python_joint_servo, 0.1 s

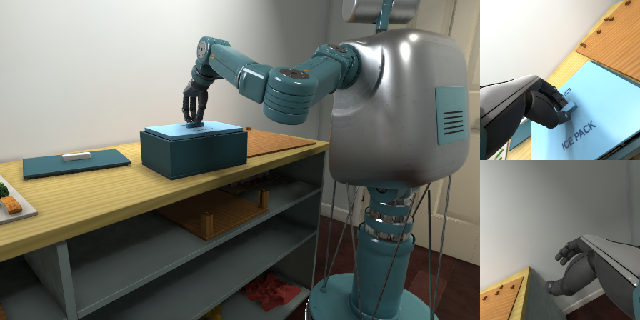R joints 7 67 19 119 86 -43 64, 537 -326 1011, 34 83 -44, 93 -37 0, 48, tips 15 15 124, 24 79 125, 6 78 125. L joints 128 124 -97 127 80 -70 8, 350 522 933, 4 2 -100, -99 -10 -5, 10, tips 16 -35 124, 23 -59 125, 6 -59 125. Torso joints 200. Base. Camera -473 930 1068, 79 -55 -27, -57 -82 2
right.servo_j([0.126, 1.175, 0.340, 2.070, 1.493, -0.743, 1.110])
right.gripper.move(0.048)
right.move_thumb(0.015, 0.015, 0.124)
right.move_index(0.024, 0.079, 0.125)
right.move_middle(0.006, 0.078, 0.125)
left.servo_j([2.233, 2.164, -1.691, 2.208, 1.405, -1.225, 0.146])
left.gripper.move(0.010)
left.move_thumb(0.016, -0.035, 0.124)
left.move_index(0.023, -0.059, 0.125)
left.move_middle(0.006, -0.059, 0.125)
torso.move(0.200)
base.move(0.000, 0.000, 0.000)

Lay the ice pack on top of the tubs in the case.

right.servo_j([0.125, 1.174, 0.342, 2.069, 1.494, -0.743, 1.108])
right.move_thumb(0.016, 0.014, 0.124)
right.move_middle(0.006, 0.079, 0.125)
left.servo_j([2.227, 2.170, -1.705, 2.211, 1.395, -1.206, 0.145])
left.gripper.move(0.000)
left.move_thumb(0.018, -0.055, 0.116)
left.move_index(0.022, -0.048, 0.121)
left.move_middle(0.006, -0.050, 0.121)
